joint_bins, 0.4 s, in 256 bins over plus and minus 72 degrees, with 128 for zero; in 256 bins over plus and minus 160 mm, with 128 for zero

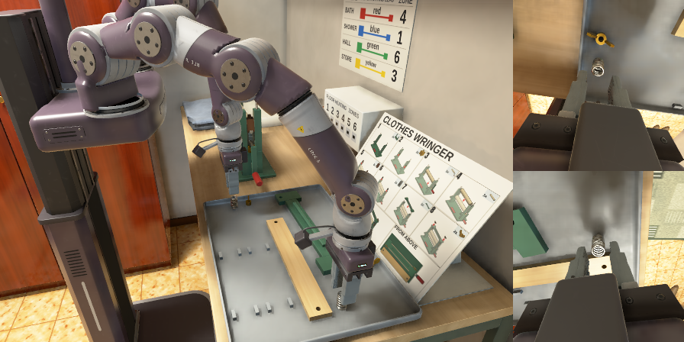R joints 38 77 18 47 0 39 -38, 459 -497 55, -1 0 -100, 1 -100 0, 33. L joints -48 53 29 89 -1 8 49, 306 -82 79, 0 0 -100, 1 -100 0, 33. Torso joints 880. Base. Camera 199 -948 592, 18 86 -47, 97 -22 -3

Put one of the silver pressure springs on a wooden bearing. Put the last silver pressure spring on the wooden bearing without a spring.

128 132 127 125 128 128 128 88 128 138 128 120 128 126 128 89 128 128 128 128
